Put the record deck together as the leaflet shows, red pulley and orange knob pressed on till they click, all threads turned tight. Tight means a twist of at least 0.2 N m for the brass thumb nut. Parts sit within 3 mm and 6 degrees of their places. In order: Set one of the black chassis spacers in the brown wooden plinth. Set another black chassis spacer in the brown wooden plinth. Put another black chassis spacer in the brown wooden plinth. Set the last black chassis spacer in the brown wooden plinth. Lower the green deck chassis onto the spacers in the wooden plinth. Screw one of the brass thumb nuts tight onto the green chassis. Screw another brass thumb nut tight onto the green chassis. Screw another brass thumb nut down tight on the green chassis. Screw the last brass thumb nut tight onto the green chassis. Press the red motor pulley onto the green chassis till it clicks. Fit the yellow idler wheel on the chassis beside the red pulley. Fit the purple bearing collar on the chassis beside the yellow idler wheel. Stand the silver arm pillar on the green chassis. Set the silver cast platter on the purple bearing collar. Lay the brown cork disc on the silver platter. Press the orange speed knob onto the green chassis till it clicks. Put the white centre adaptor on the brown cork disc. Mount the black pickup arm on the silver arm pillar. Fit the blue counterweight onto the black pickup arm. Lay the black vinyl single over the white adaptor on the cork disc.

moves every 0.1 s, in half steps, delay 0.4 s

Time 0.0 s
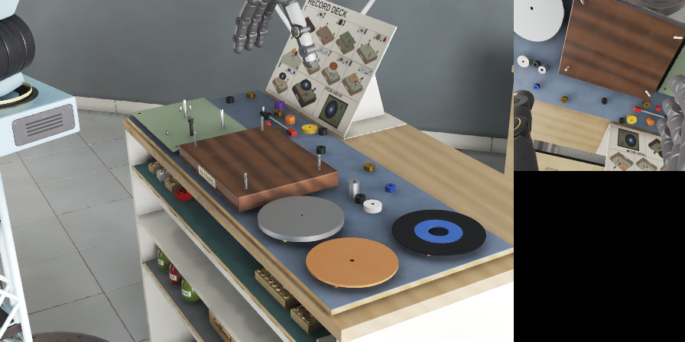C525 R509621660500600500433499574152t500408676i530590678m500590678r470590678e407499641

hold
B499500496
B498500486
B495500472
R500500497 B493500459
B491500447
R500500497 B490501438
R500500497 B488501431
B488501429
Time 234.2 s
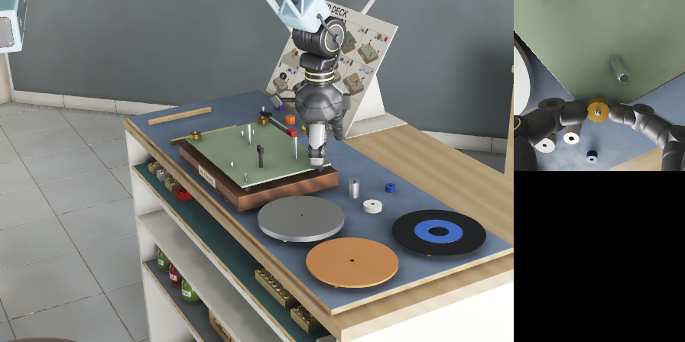C525 R529681647499600500519500598020t500476657i530620661m500519659r470620661e466524602

R498498503500544500500t500524485i500494504m500464475r500495503
R498498503500550500500m500465476r500495503
R498498503500550500500t500523486i500499500r500495503
R498498503500550500500i500499500m500466477r500495503e502488521
R498498503498550499500i500497501
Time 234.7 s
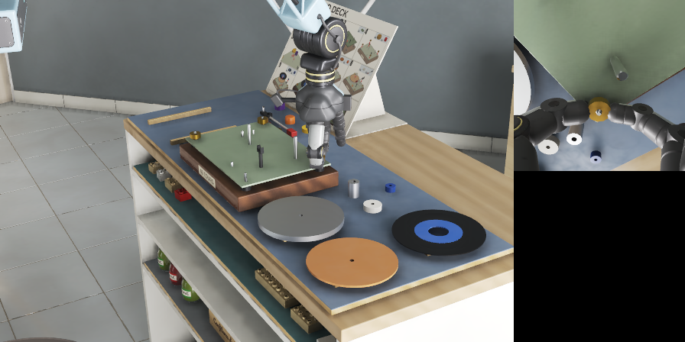C525 R529681646499600500527500596017t500478657i530610669m500518659r470610669e466524603

R498498503498550499500t500522486i500495503
R498498503500550500500i500494503m500467478
R499498504500550500500t500522487r500499500e502490518
R499498504500550500500
R499498504500550500500i500497501r500498501
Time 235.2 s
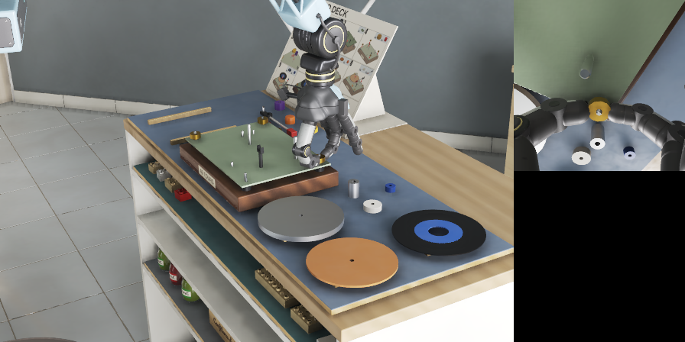C525 R529681646499600500566500575017t500478657i530604672m500518659r470603673e467520608

R499498504500550500500i500497501m500468479r500497501
R499498504499550502500
R499498504499542502500t500521487i500498501r500497501
R500498503498524499500r500496501
hold
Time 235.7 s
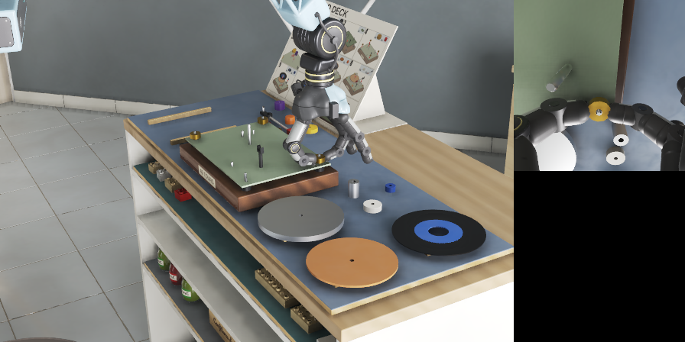C525 R529681646499600501592500539017t500478657i530598675m500518659r470601674e468518613

hold
Rt500517490m500474485
Rt500507497m500489496r500501500
Rt500499500m500499500
Rm500499500
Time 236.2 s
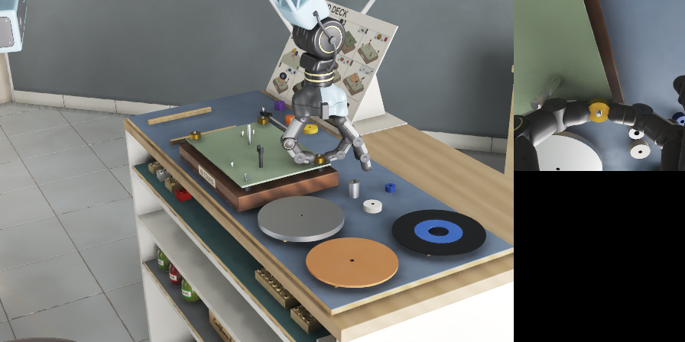C525 R529681647500600500599500512017t500478657i530594676m500518659r470594676e468516619

Rt500500499m500500499
R500498500500494500500t500500499m500500499
R500500500500458500500t500498499m500502499
R500500500500418500500t500497499
R500500500499400502500m500502500e495524448
R500500500499398502500m500501500
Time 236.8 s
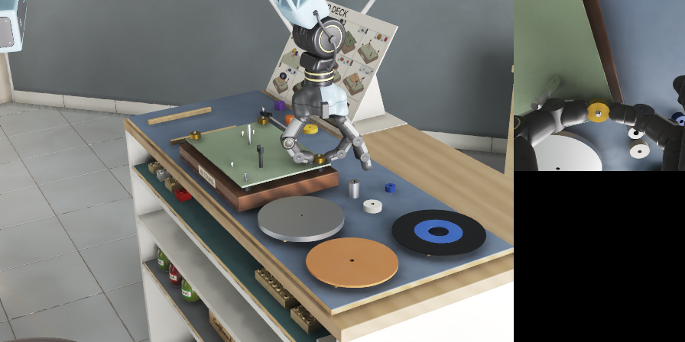C525 R529681647500600500599500512021t500475658i530594677m500520660r470595676e468516619

R500500500500400500500i500506497m500501500r500505497
R500500500502402501500t500501501i500517491m500501501r500516491e493530444
R499500502502414501500t500503501i500529481m500499501r500529481
R501500498500448500500t500502501m500496501e496520470
Rt500500501m500495500
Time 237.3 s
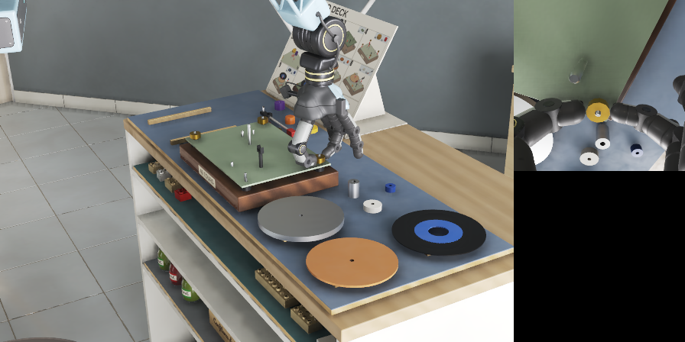C525 R529681647499600500564501577026t500473656i530594677m500522659r470595676e467520609

R499500502t500500501m500499499r500504497
Rt500511495i500498502m500484491r500497503
Rt500521488i500493506m500471480r500493506
Rt500525484m500464472r500492506
Ri500492506m500465474r500492506
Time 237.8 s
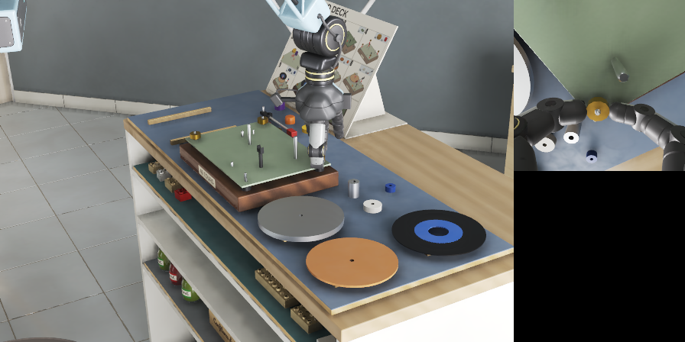C525 R529680647499600500519501598023t500474658i530623658m500520660r470624657e466525600

Rt500525485i500492506m500464474r500492506
R499496502i500492506r500492505
R500494503i500492505r500492505
Ri500492505r500492505
Rt500523486i500494504m500464475r500492505
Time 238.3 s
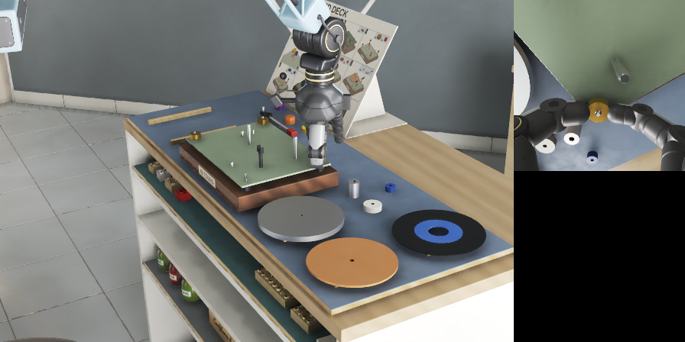C525 R529681647499600500519500598017t500478656i530615665m500518658r470615665e466525600

Ri500494504m500465476r500492505
Rt500522487i500496502m500466477r500493503
Ri500499500m500467478r500496502
Rt500521488m500468479r500497501
R500496503500512500500i500498501m500469479r500497501
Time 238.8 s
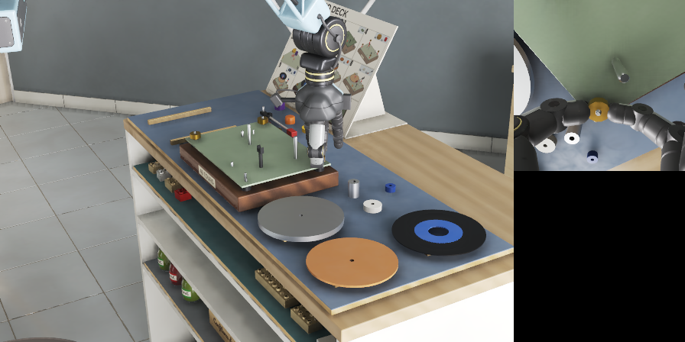C525 R529681647499600500519500598017t500478657i530604672m500518659r470602673e466525600

R500496503500532500500t500520488i500496502m500469480
R500496503500546500500
R500496503500550500500m500470480
R500496503500550500500i500498501
R500496503498552499500e502486521
